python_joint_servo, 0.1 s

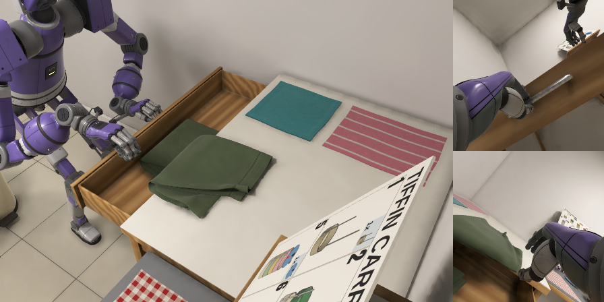R joints 48 28 -23 127 -8 -59 36, 585 -153 893, 67 0 -74, 74 7 67, 46, tips 15 16 124, 21 77 126, 4 77 125, -13 78 122. L joints 27 44 -65 108 -101 -76 120, 397 145 728, 93 0 -38, -38 0 -93, 0, tips 15 -45 123, 20 -54 124, 5 -53 123, -12 -57 120. Torso joints 327. Base. Camera 1352 -728 1744, -43 59 -68, 82 57 -3
right.servo_j([0.830, 0.495, -0.394, 2.222, -0.145, -1.021, 0.621])
right.gripper.move(0.046)
right.move_thumb(0.015, 0.016, 0.124)
right.move_index(0.021, 0.077, 0.126)
right.move_middle(0.004, 0.077, 0.125)
right.move_ring(-0.013, 0.078, 0.122)
left.servo_j([0.478, 0.763, -1.133, 1.893, -1.767, -1.319, 2.095])
left.gripper.move(0.000)
left.move_thumb(0.015, -0.045, 0.123)
left.move_index(0.020, -0.054, 0.124)
left.move_middle(0.005, -0.053, 0.123)
left.move_ring(-0.012, -0.057, 0.120)
torso.move(0.327)
base.move(0.000, 0.000, 0.000)

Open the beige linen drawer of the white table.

right.servo_j([0.828, 0.495, -0.393, 2.225, -0.146, -1.022, 0.621])
right.move_thumb(0.015, 0.017, 0.124)
right.move_ring(-0.013, 0.079, 0.122)
left.servo_j([0.418, 0.782, -1.153, 1.930, -1.814, -1.367, 2.084])
left.move_thumb(0.018, -0.069, 0.110)
left.move_index(0.020, -0.042, 0.118)
left.move_middle(0.005, -0.051, 0.121)
left.move_ring(-0.012, -0.056, 0.120)
